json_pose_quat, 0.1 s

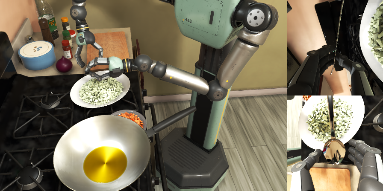R 502 -350 128, 17 42 -89, 79 -60 -14, 73, tips 0 -46 145, 23 44 147, 0 45 147, -23 44 147. L 598 -227 186, 78 -62 -6, 14 27 -95, 0, tips 0 8 144, 23 -6 146, 0 -6 146, -23 -8 146. Camera 1086 569 840, -54 -52 -66, -69 72 -1
{"right": {"position": [0.502, -0.350, 0.128], "rotation": [0.159, -0.878, -0.419, -0.171], "gripper": 0.073, "thumb": [0.000, -0.046, 0.145], "index": [0.023, 0.044, 0.147], "middle": [0.000, 0.045, 0.147], "ring": [-0.023, 0.044, 0.147]}, "left": {"position": [0.598, -0.227, 0.186], "rotation": [0.388, -0.216, 0.695, -0.566], "gripper": 0.000, "thumb": [0.000, 0.008, 0.144], "index": [0.023, -0.006, 0.146], "middle": [0.000, -0.006, 0.146], "ring": [-0.023, -0.008, 0.146]}}

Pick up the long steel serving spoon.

{"right": {"gripper": 0.072, "index": [0.023, 0.045, 0.147]}, "left": {"rotation": [0.387, -0.217, 0.694, -0.567], "thumb": [0.000, -0.019, 0.126], "index": [0.023, 0.008, 0.139], "middle": [0.000, 0.008, 0.139], "ring": [-0.023, 0.009, 0.139]}}
